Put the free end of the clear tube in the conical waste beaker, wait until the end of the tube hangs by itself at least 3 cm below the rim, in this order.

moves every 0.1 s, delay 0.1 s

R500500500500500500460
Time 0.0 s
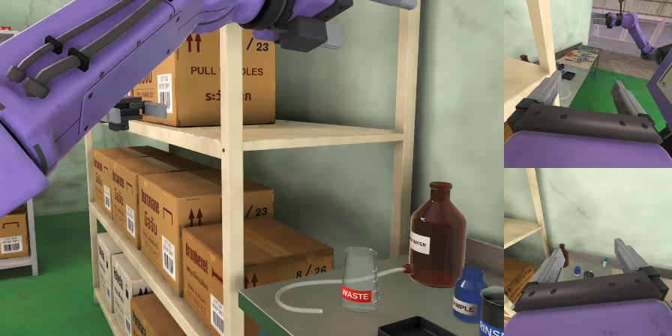C509 R535481390581507558557470424094e449523302 L447511495566507426425506434094e328520538

R498506505498499502460
R496515512496498505460
R493527522493496508471
R491537530490494511500
R488544536487493513500
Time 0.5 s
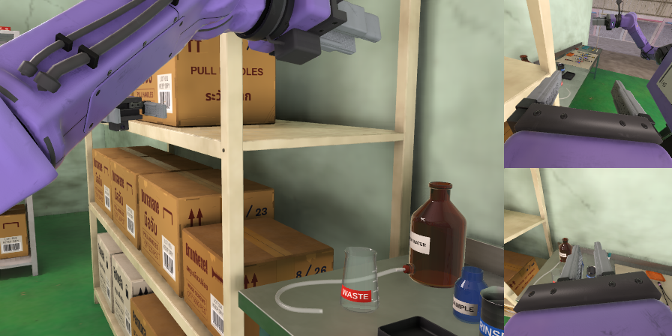C509 R534487395579515560561470427025e450521302 L447511495566507426425506434094e328520538

R486549540486492515500
R485552542485492516500
R485553542485492516500
R484553542485492516500
R484552541485491516500
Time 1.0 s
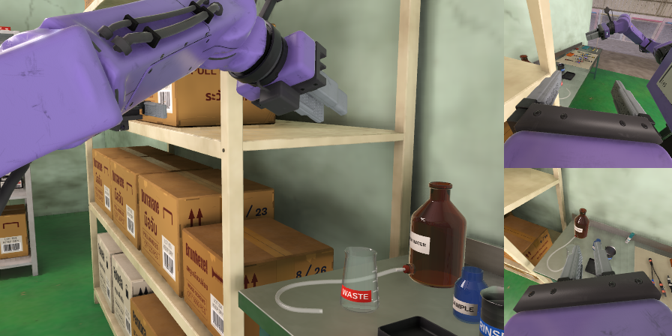C509 R528509412565545562576471442025e458509304 L447511495566507426425506434094e328520538

R484552541485491516500
R484552540485491516500
R484551540485492516500
R483551540485492516500
R483550540485492516500
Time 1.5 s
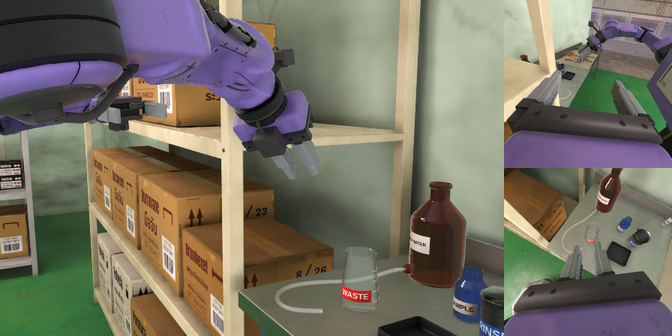C509 R522529428545569556587478456025e472491317 L447511495566507426425506434094e328520538

R483550540486491516500
R484550540486491516500
R484550539486492516500
R486551537488493514500
R491552534491495510500
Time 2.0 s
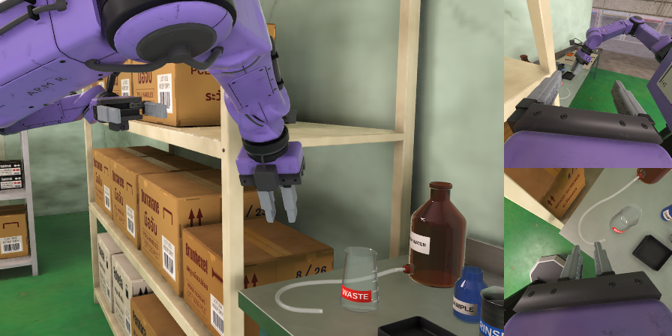C509 R514554447517590540596494472025e486482343 L447511495566507426425506434094e328520538

R496552528495496506500
R500548522
R503542517
R504536514
R504529511
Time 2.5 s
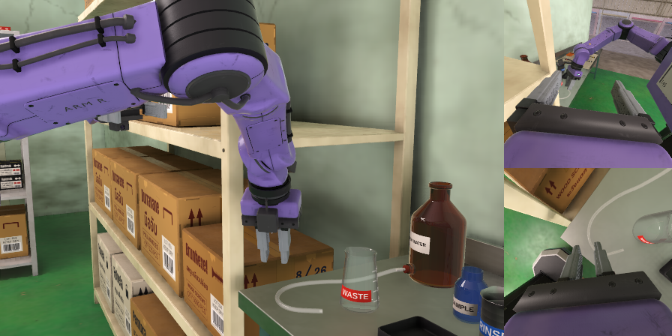C509 R513575458508594534597500477025e493490363 L448511495566507426425506434094e328520538

R503523509
R503515506
hold
hold
hold
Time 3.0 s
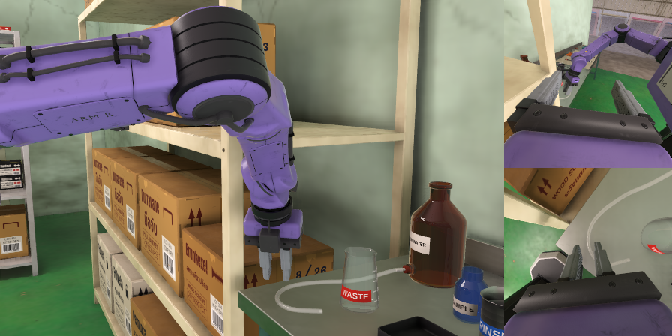C509 R514583461508593535597500477025e494495368 L447511495566507426425506434094e328520538

R500501500
R500508503
R500516507
R500521509
R501521509
R501517507
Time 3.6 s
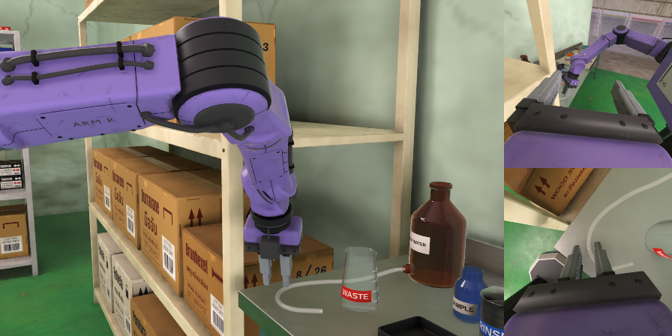C509 R514588463508593535597500477025e494498371 L447511495566507426425506434094e328520538

R501512505
R501507503
hold
hold
hold
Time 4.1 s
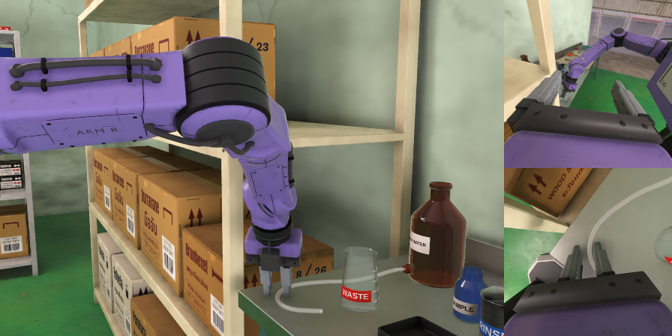C509 R514593466508593535597500477025e494501374 L447511495566507426425506434094e328520538

R500500500500500500482
R500501500
hold
hold
R500501500500500500497
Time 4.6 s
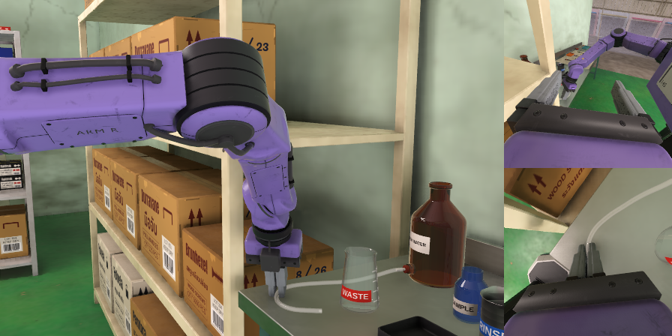C509 R514593466508593535597500477007e494501374 L447511495566507426425506434094e328520538

hold
hold
R502491500
R504481501499499499500
R507467502499498499500
R508458502498496498500
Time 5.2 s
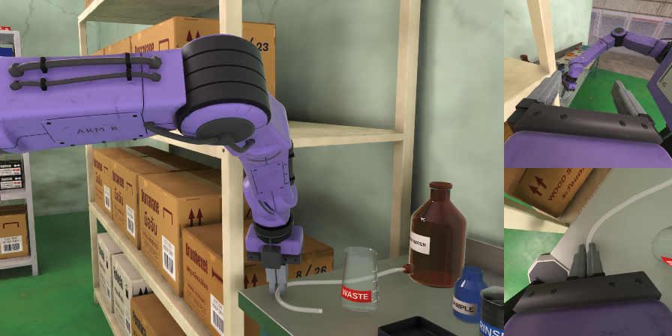C509 R515591466509593535597500477006e494500374 L448511495566507426425506434094e328520538

R510450503498495497500
R511447503497494497500
R513446503497494496500
R515445503496492496500
R518446503495490494500
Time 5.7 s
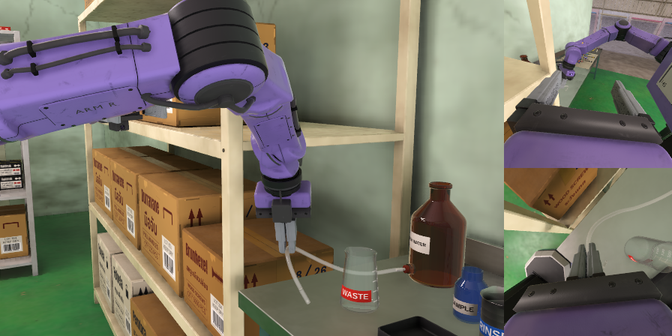C509 R519570467510594532599495484006e493490373 L447511495566507426425506434094e328520538

R521448503494487493500
R523452503493485491500
R523459502492483490500
R520473501492483489500
R516486500492482489500
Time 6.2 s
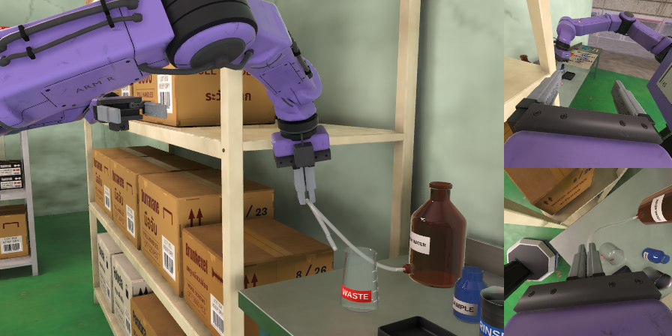C509 R528548468515595526598483505006e489481377 L447511495566507426425506434094e328520538

R513496499492482489500
R511500499492483490500
R509502499493484490500
R508502499493485491500
R507502499494487492500
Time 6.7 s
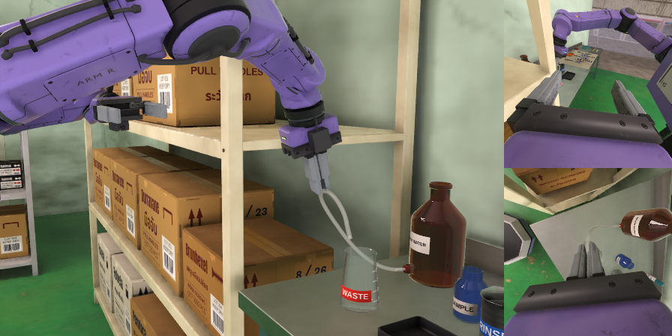C509 R534545468524595520590470533006e488479381 L447511495566507426425506434094e328520538

R506501499495490494500
R505501499497492495500
R503501500498494496500
R502501500
R501500500499499499500
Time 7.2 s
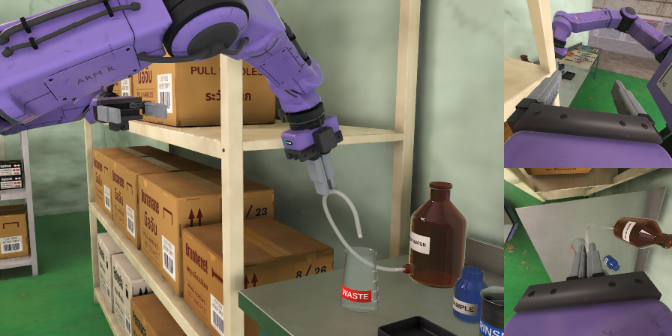C509 R537546468530594518581465548006e487479382 L447511495566507426425506434094e328520538

R500500500
hold
hold
hold
R499507499501498500500
R499515499502497501500
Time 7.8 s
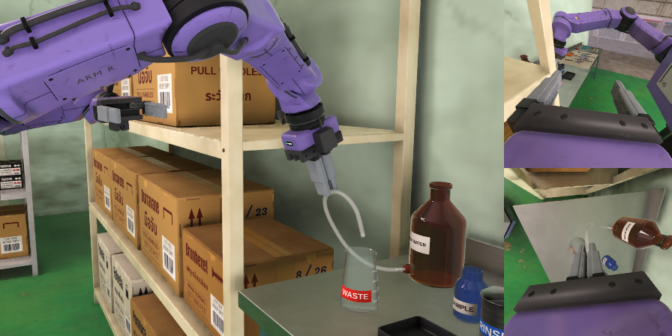C509 R537546468531594517579465549006e487479382 L447511495566507426425506434094e328520538

R499522498502495501500
R499525497502495502500
R497527497502495501500
R497527497501495500500
R497527495500494499500
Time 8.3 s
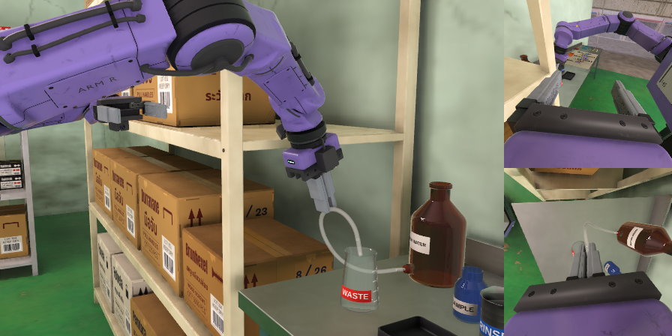C509 R537554467528594521577465553006e490483380 L447511495566507426425506434094e328520538

R499525493499493499500
R500524490498490500500
R500522488496487500500
R499517487494485501500
R497513487493483500500
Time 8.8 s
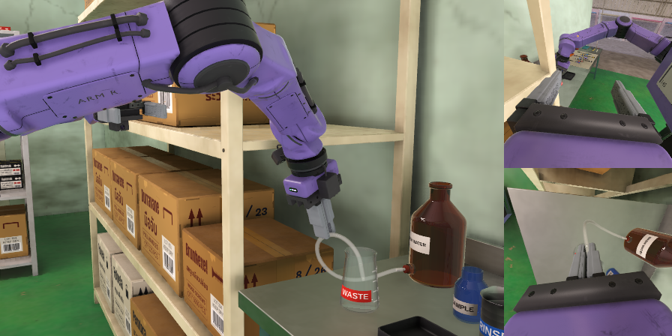C509 R536566464526594523569465563006e491488377 L447511495566507426425506434094e328520538

R498509488491483499500
R499507489490484498500
R500505491490488497500
R501503493492491497500
R500501496495494498500
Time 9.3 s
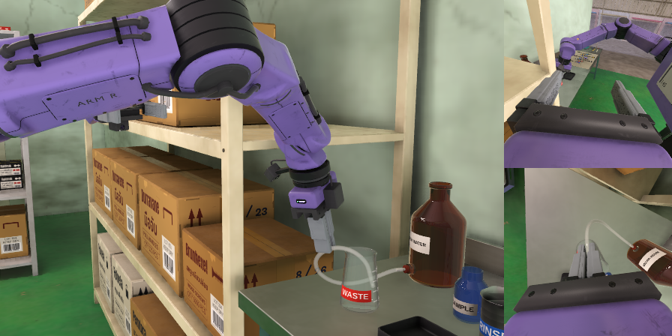C509 R535570459523596516551474582006e492489377 L447511495566507426425506434094e328520538

hold
R500500499
hold
hold
hold
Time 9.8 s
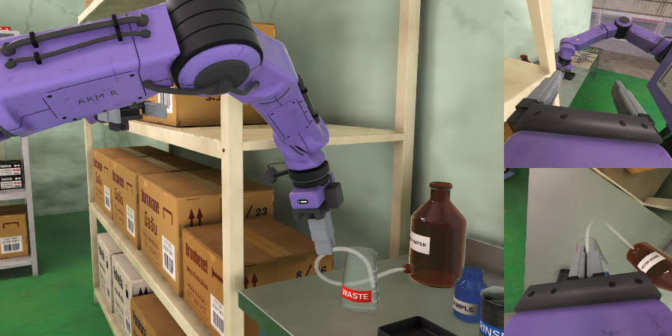C509 R535571457523596513546477586006e491488378 L447511495566507426425506434094e328520538

hold
R500500500500500500534
hold
hold
hold
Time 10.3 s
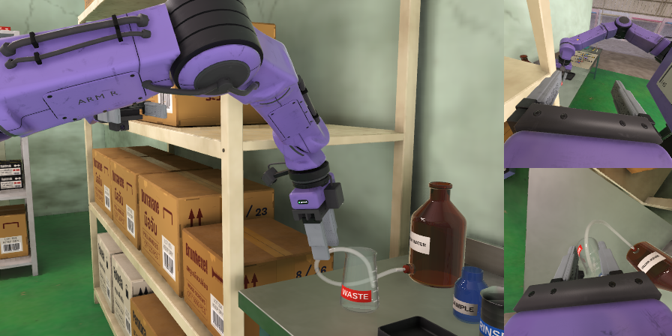C509 R535571457523596513546477586040e491488378 L447511495566507426425506434094e328520538

hold
hold
hold
hold
R500498500
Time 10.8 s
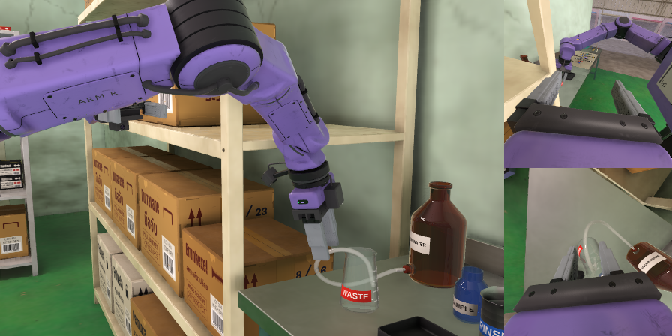C509 R535571457523596513546477586040e491488378 L447511495566507426425506434094e328520538

R498490499
R496481498
R493468496
R492459495
R492455495
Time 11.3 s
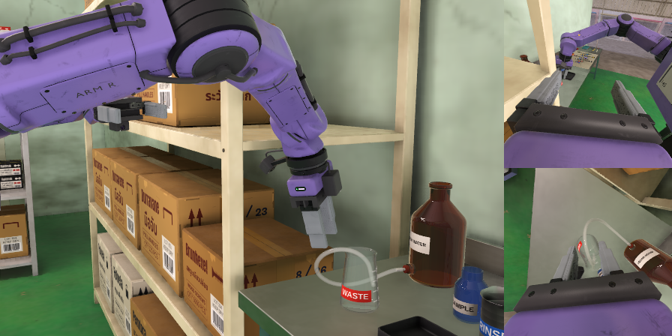C509 R534565457524596513546477586040e491485376 L448511495566507426425506434094e328520538

R493456496
R494460497
R495465498
R496472498
R497479498
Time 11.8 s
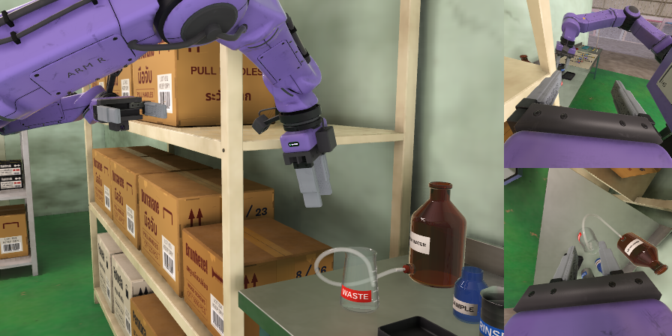C509 R531545455524596514546477586040e488476372 L447511495566507426425506434094e328520538

R498488498
R499495499
hold
hold
hold
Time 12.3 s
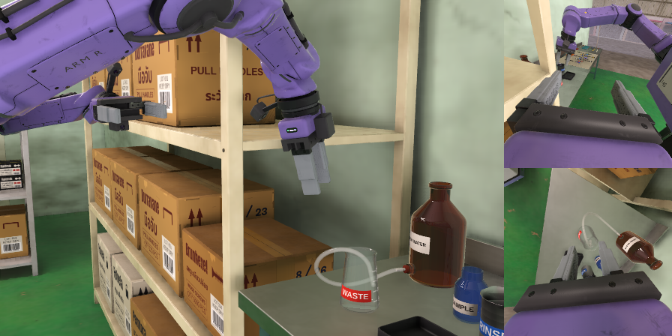C509 R531541455523596513546477586040e486474371 L447511495566507426425506434094e328520538

hold
hold
hold
hold
hold
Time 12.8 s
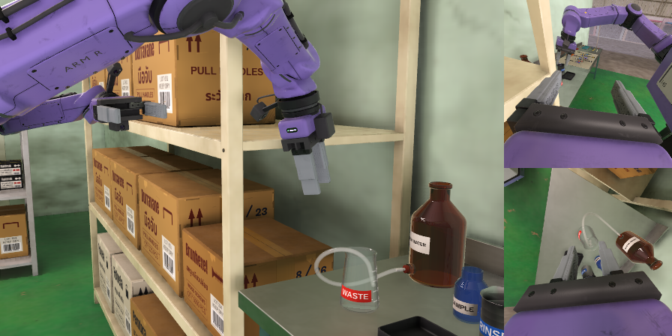C509 R531541455523596513546477586040e486474371 L447511495566507426425506434094e328520538

hold
hold
hold
hold
hold
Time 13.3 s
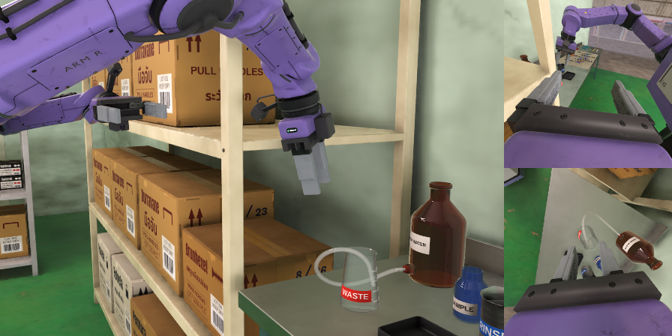C509 R531541455523596513546477586040e486474371 L447511495566507426425506434094e328520538

hold
hold
hold
hold
hold
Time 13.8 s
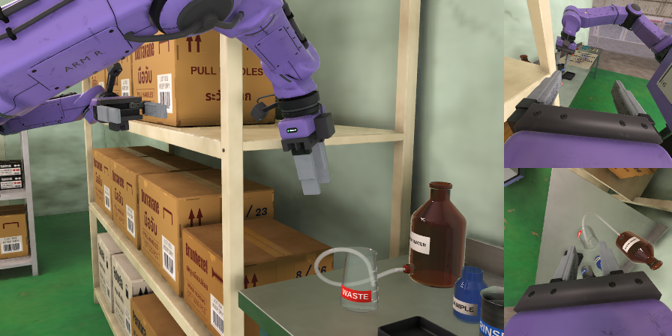C509 R531541455523596513546477586040e486474371 L447511495566507426425506434094e328520538

hold
hold
hold
hold
hold
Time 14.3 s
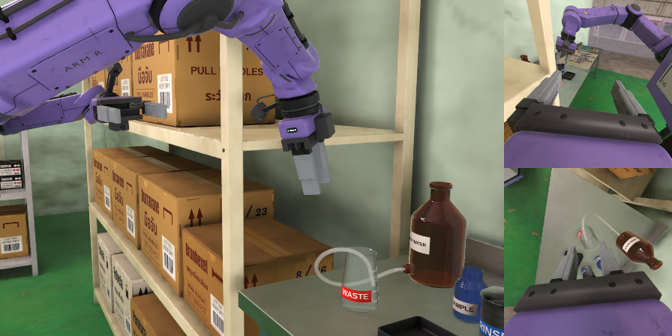C509 R531541455523596513546477586040e487474371 L447511495566507426425506434094e328520538

hold
hold
hold
hold
hold
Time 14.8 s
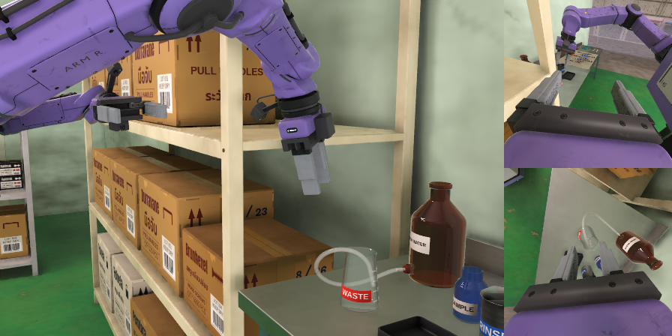C509 R531541455523596513546477586040e487474371 L447511495566507426425506434094e328520538

hold
hold
hold
hold
hold
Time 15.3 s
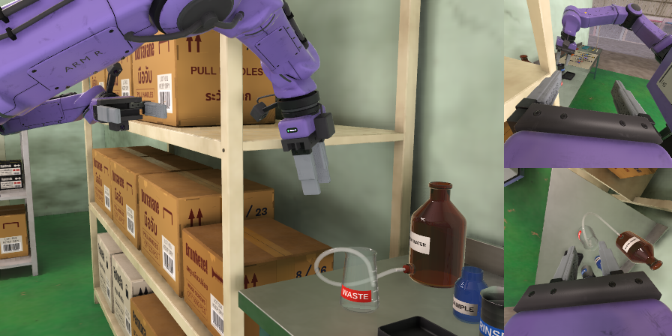C509 R531541455523596513546477586040e487474371 L447511495566507426425506434094e328520538

hold
hold
hold
hold
hold
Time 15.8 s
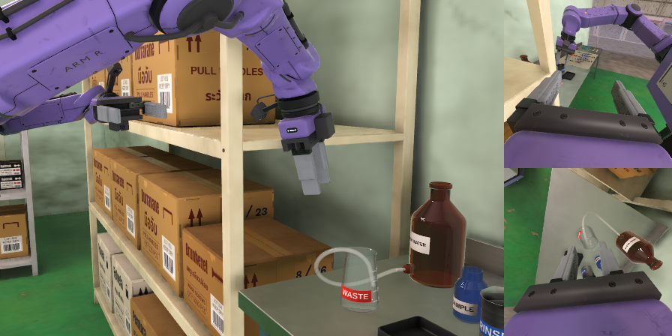C509 R531541455523596513546477586040e487474371 L447511495566507426425506434094e328520538

done
